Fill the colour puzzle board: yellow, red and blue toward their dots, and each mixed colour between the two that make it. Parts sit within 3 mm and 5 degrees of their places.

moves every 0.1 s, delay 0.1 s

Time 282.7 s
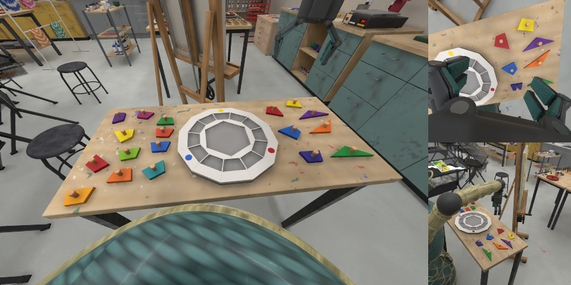C548 R556539362500600499592500460112e610469255 E524549

hold
B498500504
B491500513
B483500526
R497498499 B476499539
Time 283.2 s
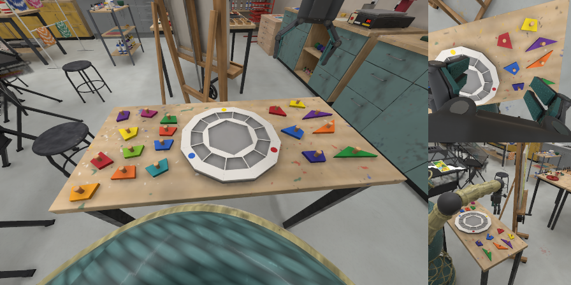C549 R556539362500600499592500460112e611469255 E524549

B468499551
B462498559
R499499499 B457497567
B454497570
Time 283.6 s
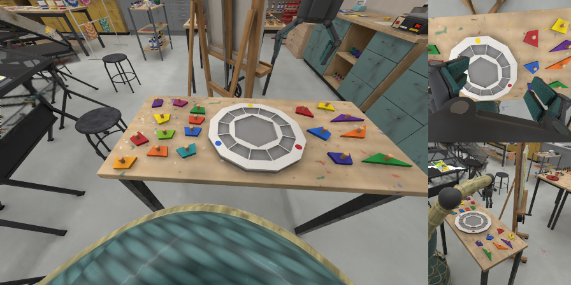C548 R556539362500600499592500460112e612469255 E524549

R499500500 B453497571
B453497573
B454497571
B456497566
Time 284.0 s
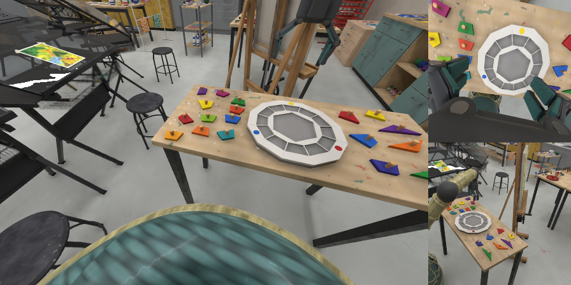C548 R556539362500600499592500460112e612469255 E524549

B462498558
B468498548
B475499538
R501501500 B482499526
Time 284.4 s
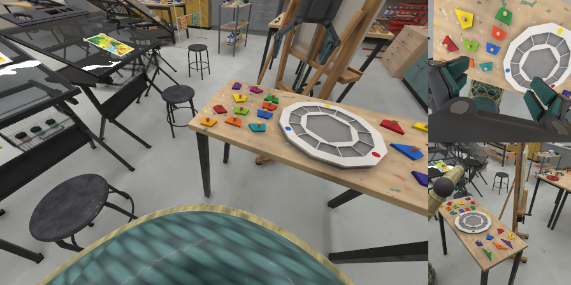C548 R556539362500600499592500460112e611469255 E524549

R502500499 B491499513
hold
hold
R500500500
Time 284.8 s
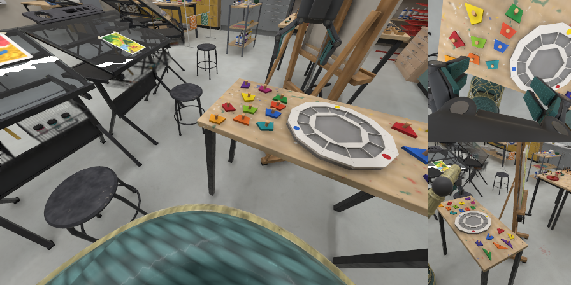C548 R556539362500600499592500460112e610469255 E524549

hold
hold
B500500500
R499498500
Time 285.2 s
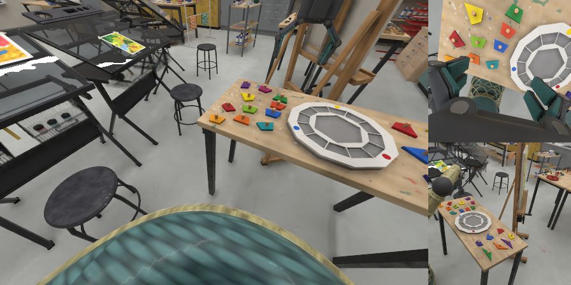C548 R556539362500600499592500460112e610469255 E524549

R499493500e500493500
R500487500e500486500
R500481500e500481500
R500477500e499480499
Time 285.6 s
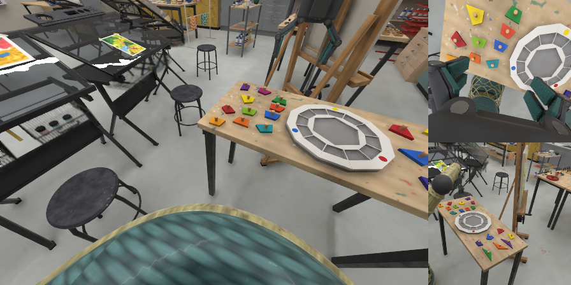C548 R556539362500600499592500460112e610470255 E524549

R499475500e499479499
R499477500e499479500
R500479500e500479500
R500480500e500480500
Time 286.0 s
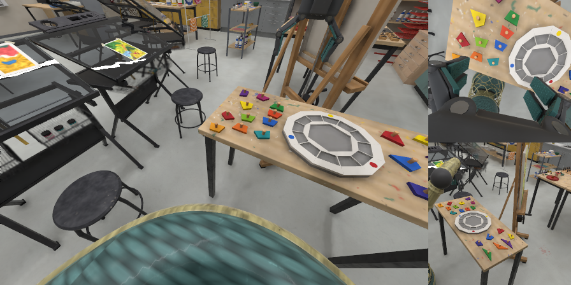C548 R556537362500600499592500460112e609470255 E524549

R500480500e500480500
R499480500e500480500
R499480500e500480500
R500480500e500480500
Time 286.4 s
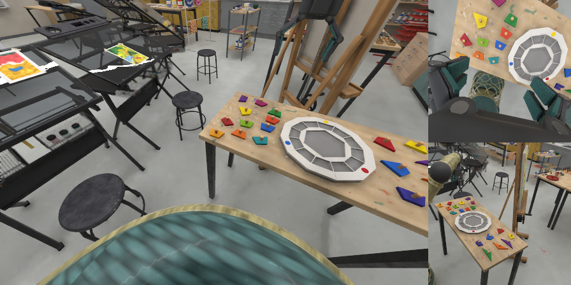C548 R556537362500600499592500460112e609470255 E524549

R500481500e500480500
R499481500e500480500
R499480500e500480500
R500480500e500480500
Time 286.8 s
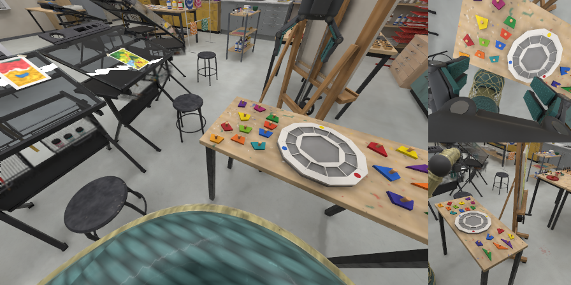C548 R556537362500600499592500460112e609470255 E524549

R500482500e501480500
R500487500e502483501
R500494500e502491501
R500499500
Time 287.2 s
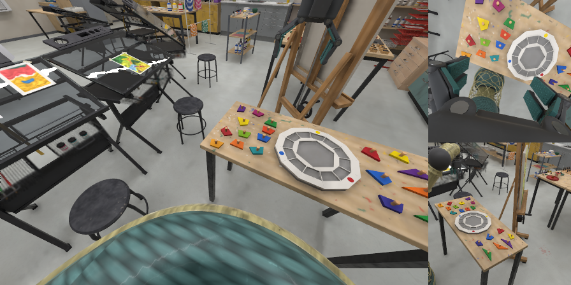C548 R556539362500600500592500460112e610470255 E524549

hold
hold
hold
hold
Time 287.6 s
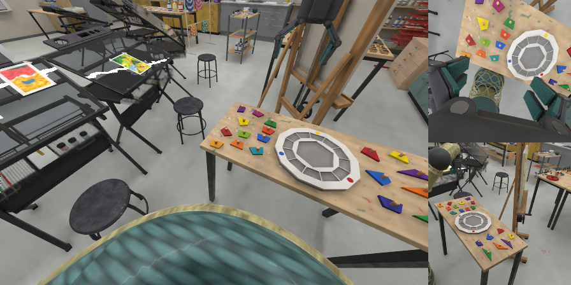C548 R556539362500600499592500460112e610469256 E524549

E488499
E463495
E429491
E399487
E381485
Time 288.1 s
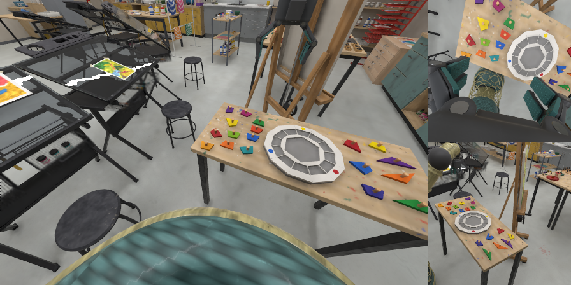C547 R538539369500600499596500473112e605470270 E516548

E380485
E396487
E427491
hold
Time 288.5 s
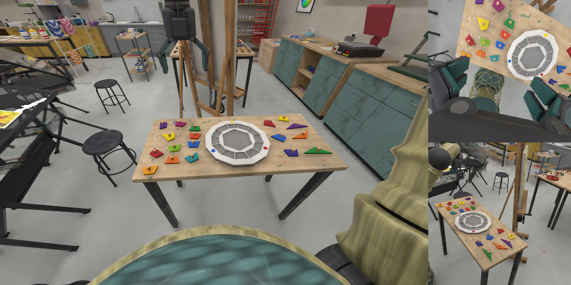C544 R465541371500600499597500523112e572471317 E487544

hold
hold
hold
hold
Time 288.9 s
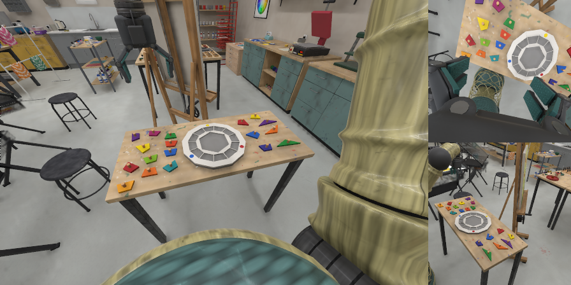C543 R446541365500600499593500536112e559471327 E479543

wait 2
R496508501500499500460
R491517503500498500460
R485528506500497500460
R481536508500497500460e480510516
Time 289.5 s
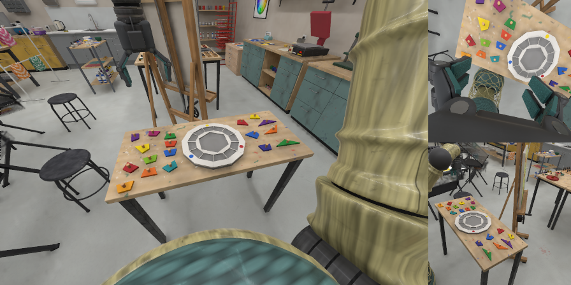C543 R444545366500600499593500538098e557472328 E479543

R477544510500496500463e475515521
R473550512500495500500e471518523
R471554512500494500500e467520523
R471553511501494501500e467521522
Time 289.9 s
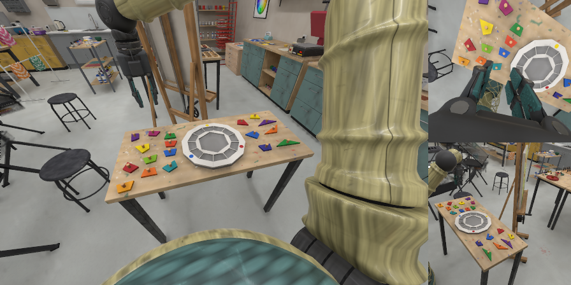C543 R434564370501600499590500544036e545478337 E479543

R471551511501495501500e467523521
R471549512501495501500e466524520
R471547512500494501500e467526519
R471545512500494501500e467527518
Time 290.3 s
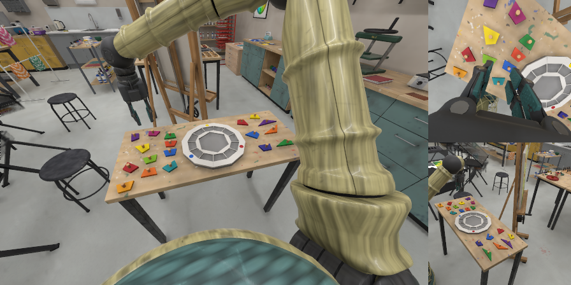C543 R421587375501600499586500551037e530489346 E479543

R471543511501495501500e467527516
R472540511501495500500e468528514
R474538511501495501500
R477534510501495501500
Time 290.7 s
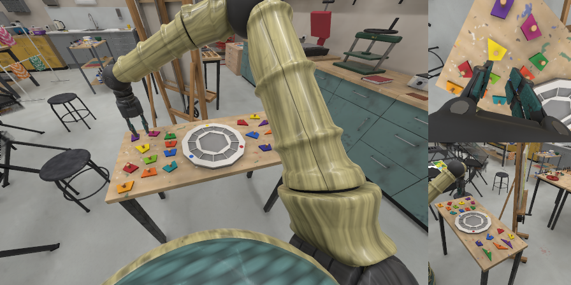C543 R409606380501600499581500558037e515502354 E479543

R483527507501496501500
R487520505
R491513504500499500500
R495508502500499500500
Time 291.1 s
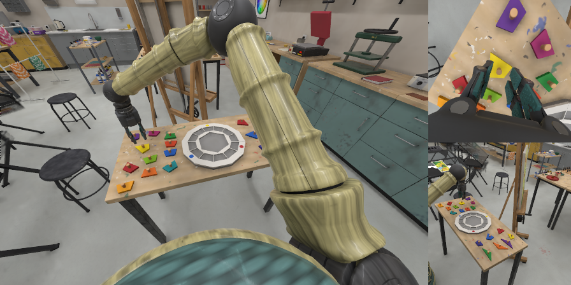C543 R401619384500600500578500562037e506510357 E479543

R498504501e501504503
hold
hold
hold
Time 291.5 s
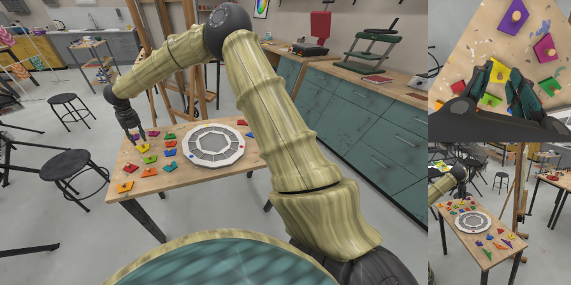C543 R399621384500600499578500563037e504513358 E479543

R501504501
R503509502
R503515502
R501518501
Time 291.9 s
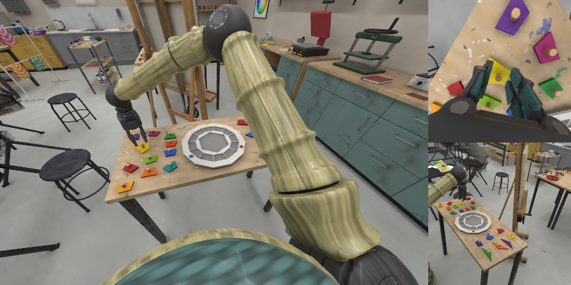C543 R400624385500600499578500563037e504514358 E479543

R500515500
R500510500
R500505500
hold
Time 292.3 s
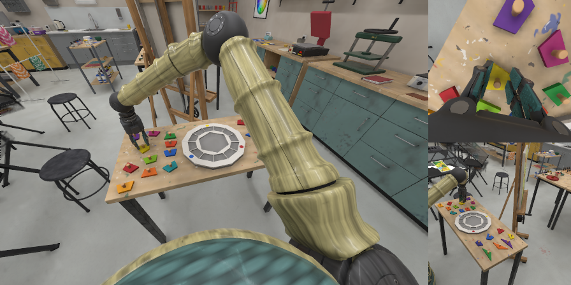C543 R400630385501600499578500563037e503516359 E479543

hold
R500500499500500500463
hold
hold
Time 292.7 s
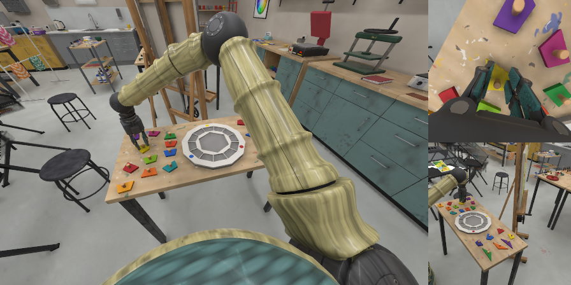C543 R400631385500600499578500563022e503516359 E479543

hold
hold
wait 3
R502492501e505498500
R505485501500502500500e509493499
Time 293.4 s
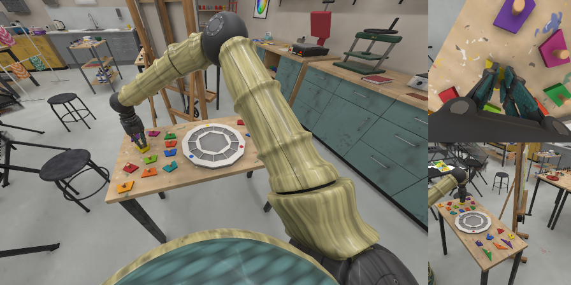C543 R400630385501600499578500563013e503516359 E479543

R512481502500504500500e514488498
R520482504500507500500e519485498
R528482506500510500500e525482497
R535483508500512500500e530481497
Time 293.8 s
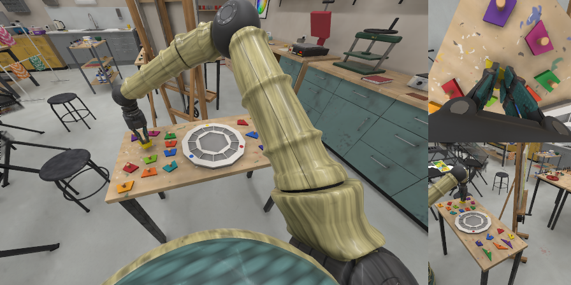C543 R407622387500600500583500556013e509511358 E479543

R541489509500514500500e533482497
R546496510500516500500e534484497
R548499510500517500500e535485496
R548499510500517500500e534486495
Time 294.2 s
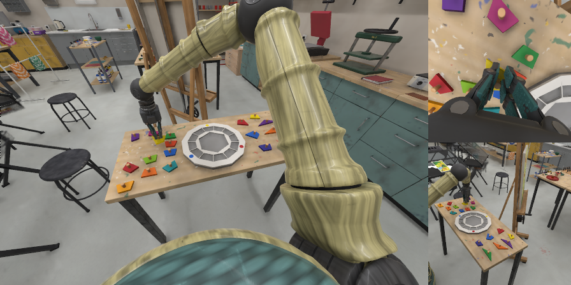C543 R426618391499600500593501536013e524503357 E479543

R548499509500516500500e534486494
R548500509500516500500e533486493
R548500509500517500500e533487492
R548499509501517501500e533487490
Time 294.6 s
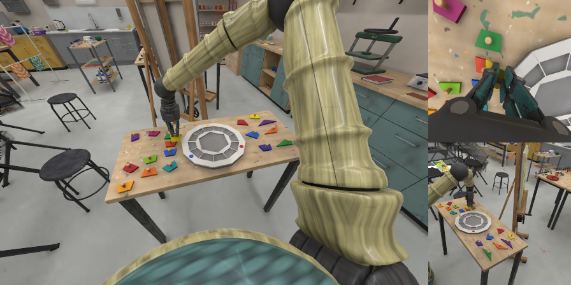C543 R448618395498600501599502511013e539497354 E479543

R549499509501517501500e532488489
R548499508501517500500e530489489
R548499508501517500500e528489488
R547499508501516500500e527489487
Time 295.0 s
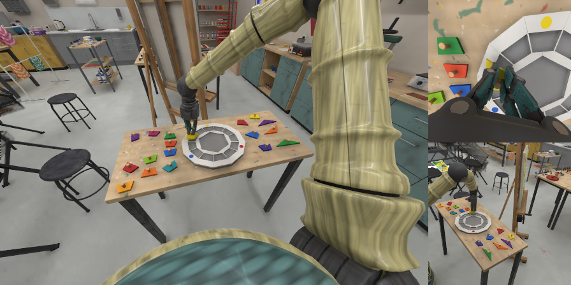C543 R469618399497600503599503485013e554492350 E479543

R544500507502515500500e524491488
R541502507502514500500
R533503506501511500500
R525503504501509499500
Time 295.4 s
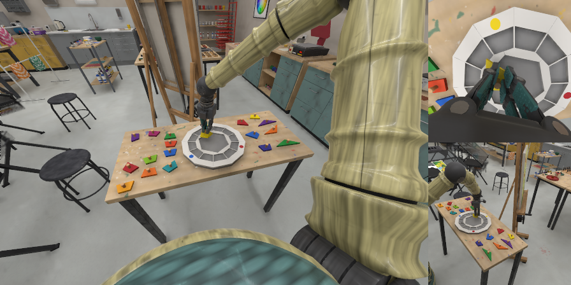C543 R488619402497600506593505463013e566488345 E479543

R516503503501506499500
R509503501500504500500
R504503500500502500500
hold
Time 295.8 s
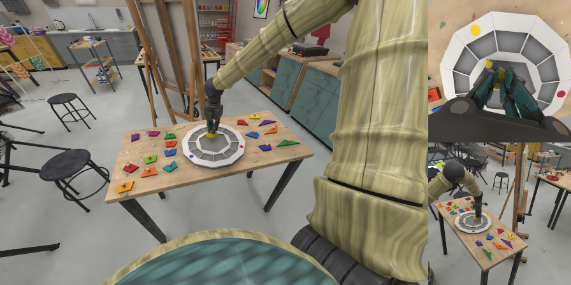C543 R495621403497600507589505455013e569486342 E479543

hold
hold
R500500500
hold
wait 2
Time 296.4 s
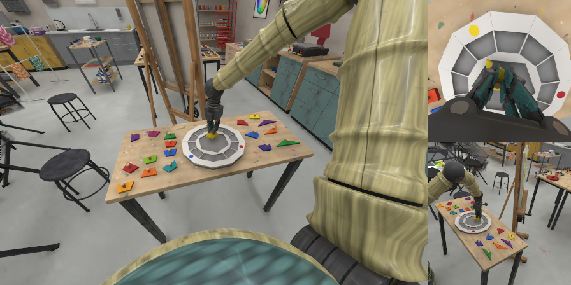C543 R495621403498600507589505455013e568486342 E479543

R500502499
R499504498499500501500e504505503
R499505498e504505503
R500506498e501503502
R500506498e499501502
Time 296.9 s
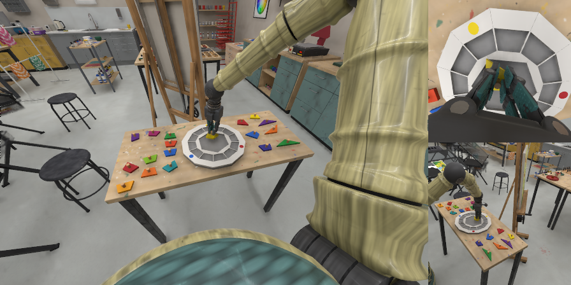C543 R495622403497600506589505455013e569487343 E479543

R500505498e498501502
R500504498e499500501
hold
hold
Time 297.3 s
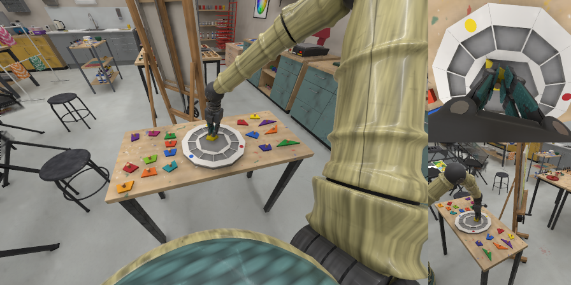C543 R495625402497600506589506455013e568488344 E479543

R500500500
hold
hold
R500500499
R500500498499500499500
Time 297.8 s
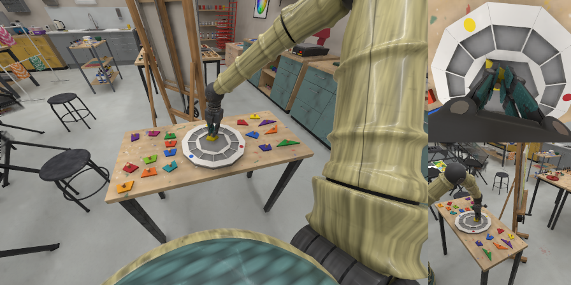C543 R495625402497600506589505455013e568488344 E479543

R500502499496500499500
R499503501495500499500
R500503501496500499500
R500502500497500499500
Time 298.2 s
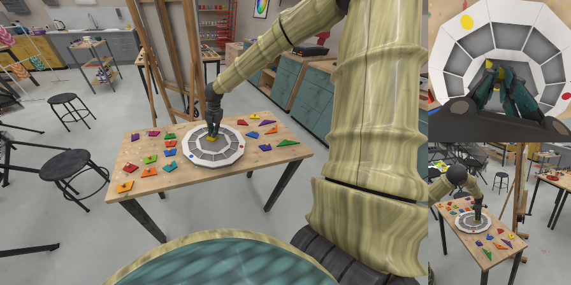C543 R495626402498600501589502455013e568490346 E479543

R499501500
hold
hold
R500500500500500500511
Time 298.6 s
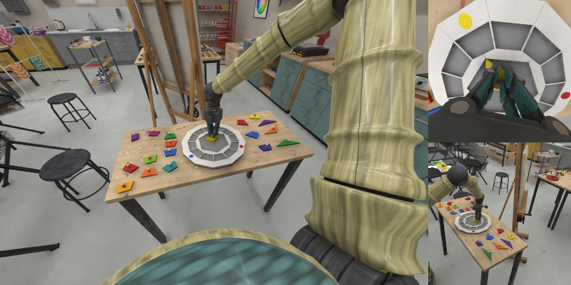C543 R495627402499600499589500455013e568491348 E479543

hold
hold
hold
hold
R500494500
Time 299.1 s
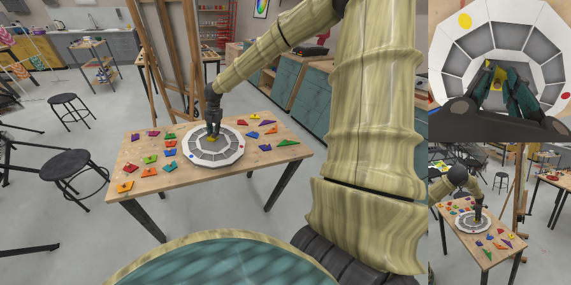C543 R495627402499600498589500455024e568491348 E479543

R500488500
R501485501e509497495
R504485504500500500512
R512487511
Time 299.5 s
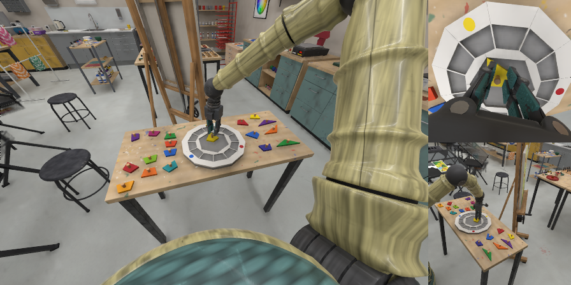C543 R495622403499600499589500455024e571490346 E479543

R519487517
R527492524e521507500
R534497531e523513504
R540501537e524516506
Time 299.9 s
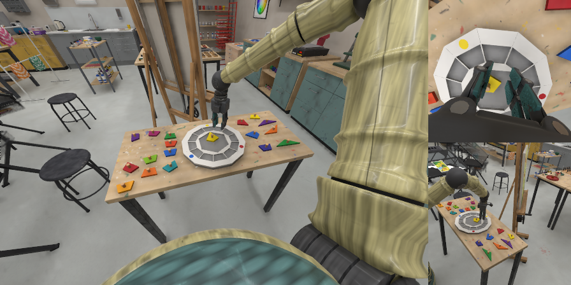C543 R505617412499600498589500455036e578491345 E479543

R545501541e524518506
R546503542501500499500e522519507
R546506541e518521509
R542508538e514520509
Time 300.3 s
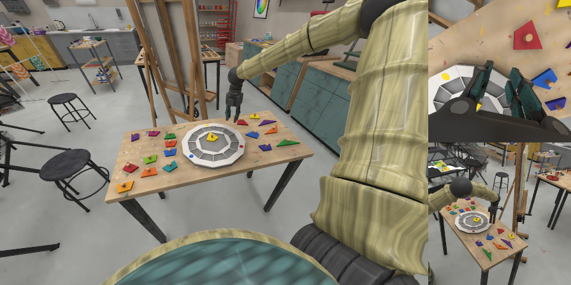C543 R525618430499600499589500455036e588500348 E479543

R536509533501500499500e510519509
R528509526e506515508
R521509519e504512507
R513507512e502508505
